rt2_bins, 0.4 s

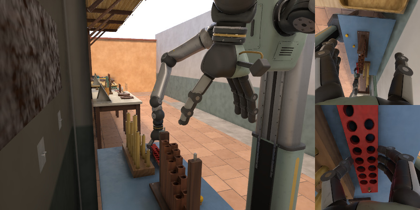R 360 -392 39, 0 1 -100, -100 3 0, 53, tips 0 -41 145, 23 29 146, 0 30 146, -23 30 146. L 476 355 461, -1 -17 -99, 100 -1 -1, 126, tips 0 76 145, 23 -74 147, 0 -74 147, -23 -74 147. Base. Camera 728 721 567, -30 -93 -20, -95 31 0

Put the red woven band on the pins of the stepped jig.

0 124 163 183 128 128 128 178 128 124 130 128 130 129 128 130 129 128 130 129 128 128 128 128 128 128 0 128 128 128 128 128 128 128 128 128 128 128 128 128 128 128
